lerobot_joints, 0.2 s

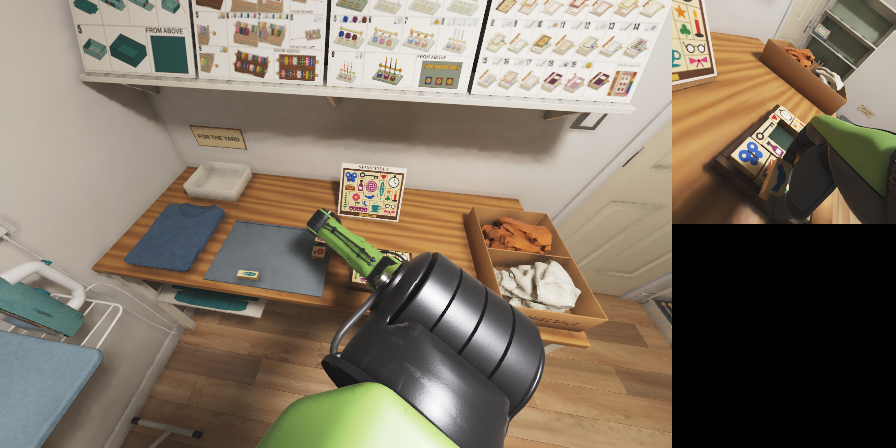R joints 13 31 68 -109 129, 353 -491 91, -3 -3 -100, -80 -59 4, 31, tips 15 15 124, 15 78 125, 6 43 72, -10 40 64. Torso joints 855. Base. Head -52 49. Camera 96 -64 828, 41 -52 -75, -78 -62 0
{"j1.pos": 12.7, "j2.pos": 30.5, "j3.pos": 67.9, "j4.pos": -109.5, "j5.pos": 129.0, "grip.pos": 32, "thumb_x.pos": 14.8, "thumb_y.pos": 15.0, "thumb_z.pos": 124.3, "index_x.pos": 14.9, "index_y.pos": 78.3, "index_z.pos": 125.3, "middle_x.pos": 6.3, "middle_y.pos": 43.2, "middle_z.pos": 71.7, "ring_x.pos": -10.0, "ring_y.pos": 40.1, "ring_z.pos": 63.9, "t1.pos": 855.2, "forward.pos": 0.0, "left.pos": 0.0, "turn_left.pos": 0.0, "pan.pos": -51.6, "tilt.pos": 48.8}

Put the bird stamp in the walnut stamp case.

{"j1.pos": 12.9, "j2.pos": 30.4, "j3.pos": 67.7, "j4.pos": -109.4, "j5.pos": 129.0, "grip.pos": 29, "thumb_x.pos": 14.8, "thumb_y.pos": 17.3, "thumb_z.pos": 124.2, "index_x.pos": 15.2, "index_y.pos": 76.7, "index_z.pos": 125.1, "middle_x.pos": 6.3, "middle_y.pos": 43.2, "middle_z.pos": 72.0, "ring_x.pos": -10.0, "ring_y.pos": 40.2, "ring_z.pos": 64.3, "t1.pos": 855.2, "forward.pos": -27.3, "left.pos": 1.1, "turn_left.pos": -5.0, "pan.pos": -51.5, "tilt.pos": 48.8}
